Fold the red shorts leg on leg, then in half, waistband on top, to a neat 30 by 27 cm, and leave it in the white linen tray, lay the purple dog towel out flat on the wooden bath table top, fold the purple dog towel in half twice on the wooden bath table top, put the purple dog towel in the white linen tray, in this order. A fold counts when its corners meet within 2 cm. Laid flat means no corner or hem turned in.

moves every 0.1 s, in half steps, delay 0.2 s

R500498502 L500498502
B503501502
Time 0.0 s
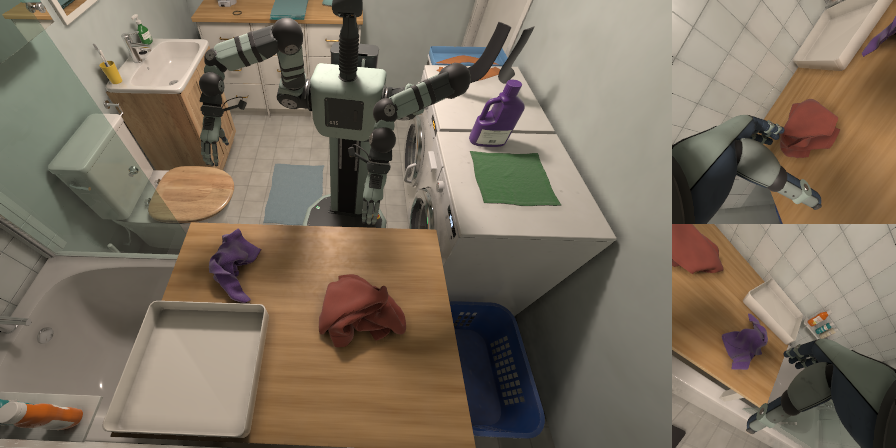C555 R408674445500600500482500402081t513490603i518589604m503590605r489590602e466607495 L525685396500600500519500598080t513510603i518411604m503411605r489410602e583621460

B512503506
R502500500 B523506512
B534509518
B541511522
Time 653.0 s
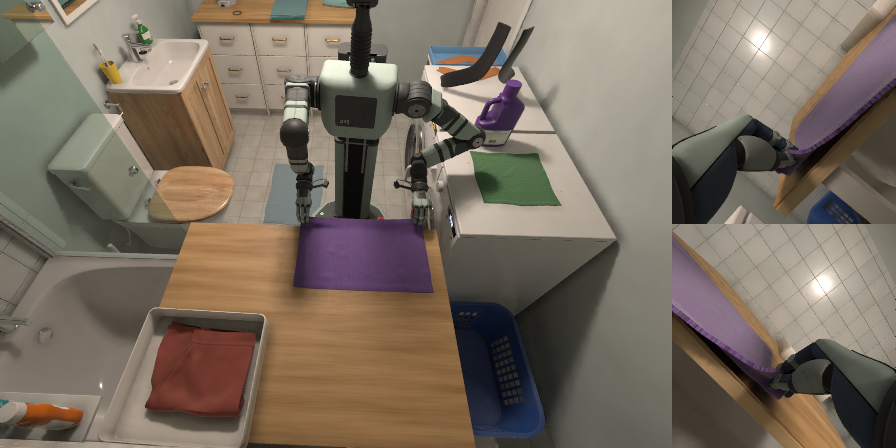C555 R473741426498581442497442419000t513535606i518545606m503543606r489539602e470651443 L577742425498581442503558581000t511464605i519457606m503456606r489461602e636702498

R497472482510500501500 L499470480508500501500
R495474480510500499500 L499472480510500499500
R497474476510500499500 L497472476510500499500
R499476476512500498500 L496472474510500499500e513464460
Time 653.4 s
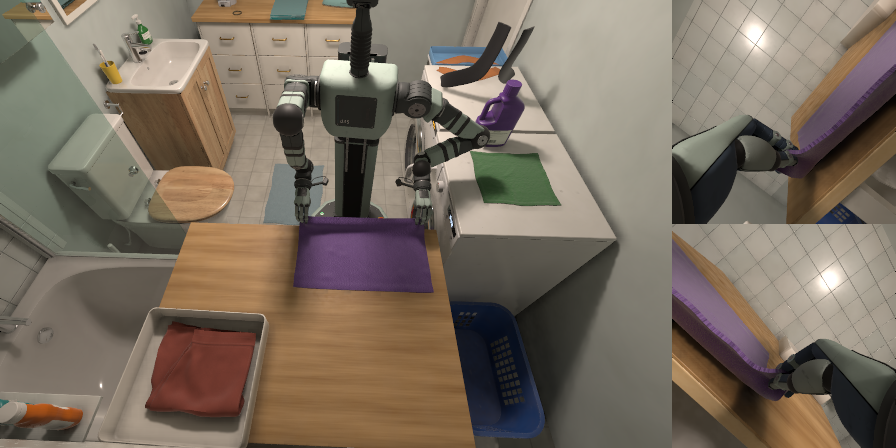C555 R473735421498585448497447415000t513535606i518545606m503543606r489538602e465640446 L577736420498585447503553585000t511464605i519457606m503456606r489461602e638698494

R499478476512500498500 L496474474510500499500e517454461
R501484478510498499500 L497478476510500499500
R505488481508498497500 L495484480508500499500
R507488481506498499500 L497488482506500501500
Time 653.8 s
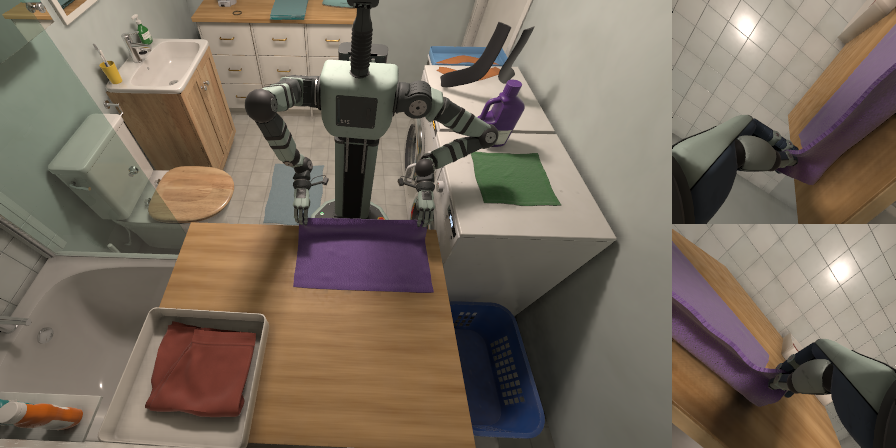C555 R473730416499589455497455411000t513535606i518545606m503543606r489538602e437637454 L577731414499589454503546589000t511464605i519457606m503456606r489461602e641690487

R499486478506498501500 L498492484508500501500
R493488479508500501500 L500492484510500499500
R495488478508502501500e484542514 L502494484510500499500
R497490478508500501500e498520500 L501496482510500501500e501468480
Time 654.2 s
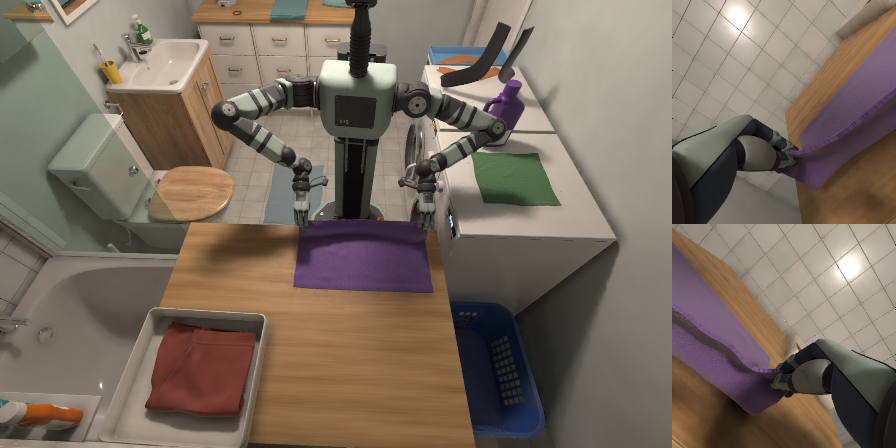C555 R473728411499592460497460408000t513536605i518545606m503543606r489538602e413656467 L576728410499591459504541591000t511464605i519457606m503455606r489461602e643680484

R497494478510500499500e507502491 L501496480510500501500e496484470
R497494476510500499500e512494486 L503496479512500500500e490500469
R498492472512500500500e516488484 L503496475514500500500e482508458
R498492470514500500500e518486483 L502496469516498498500e476510445
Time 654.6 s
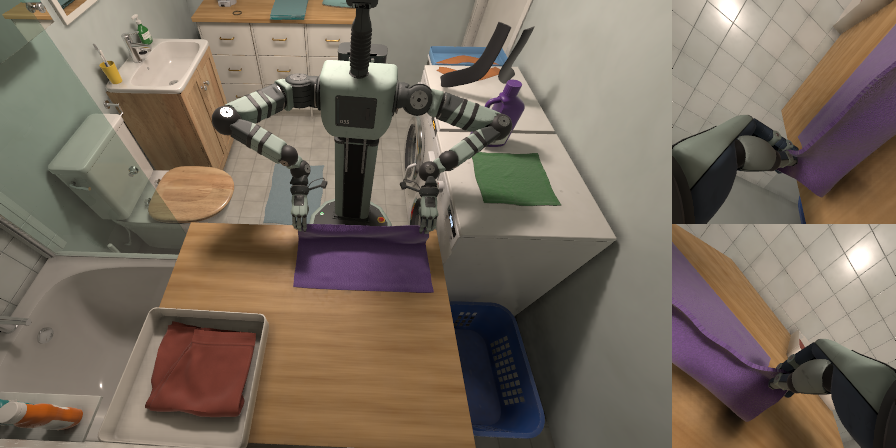C555 R472727406500594467497467406000t513536605i518545606m503543606r489538602e413658466 L576727404498594466504534594000t510464605i519457606m503455606r489461602e642676478

R498494468516500500500e518486483 L501496465516498498500e474508445
R499496466516500500500e520486483 L501496465516500500500
R499498466514500500500e520492483 L500498470516500500500
R498498468512500500500 L500500470514500498500
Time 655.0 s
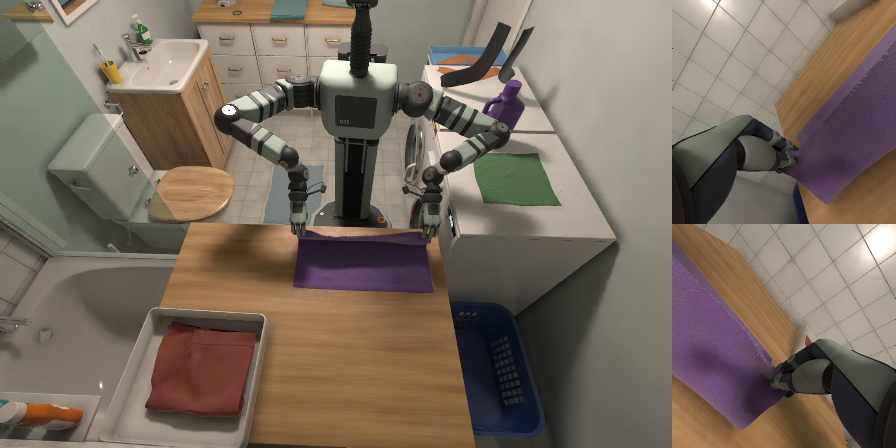C555 R472726399500598478497478402000t513536605i518545606m503543606r489538602e417655462 L577727397499597477504523597000t510464605i519457606m503455606r489461602e637677468

R498502468512500500500 L499502468512500498500
R498504468512500498500 L497504466512500498500
R499508468510500499500 L497506466512500498500
R499510468510502501500 L497510466512500500500
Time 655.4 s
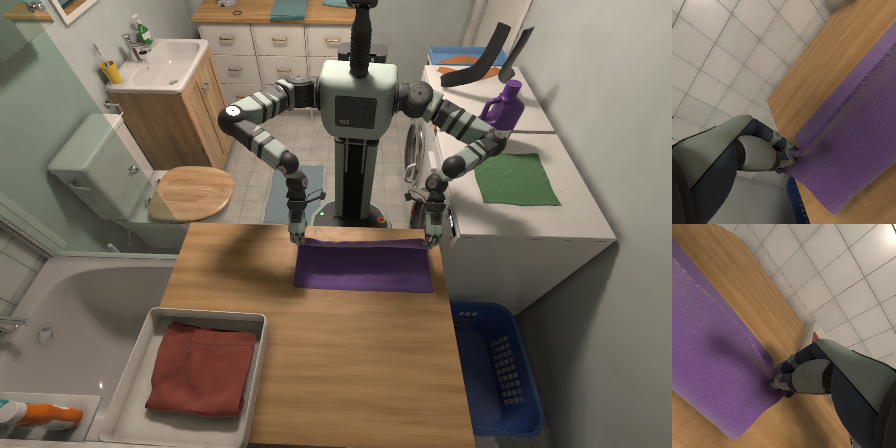C555 R472727391500599488497488401000t513536605i518545606m503543606r489538602e421654459 L577727389500599487504513599000t510463605i519457606m503455606r489461602e632679460

R499510468512500500500 L499512468512500500500e473498469
R498510468512500498500 L499510468512500498500e473494467
R498512470510500499500 L498510470512500498500
R498514472510500501500 L498512470510500501500
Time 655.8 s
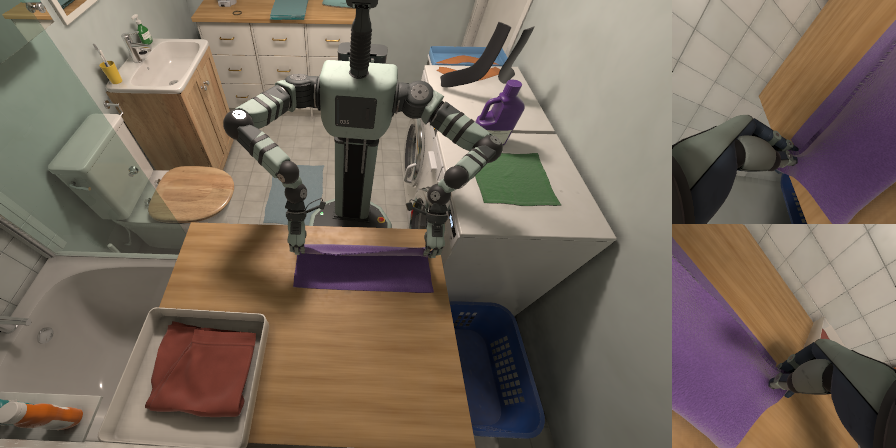C555 R472729384501600497497497400000t513536605i518545606m503543606r489538602e427655455 L577730382500600496504504600000t510463605i519457606m503455606r489461602e627678454

R498516474510500501500 L498514472510500501500
R498516474510500501500 L500514472508500499500
R498518474508500499500 L498518474508500499500
R499520476508500499500 L498520474508500499500
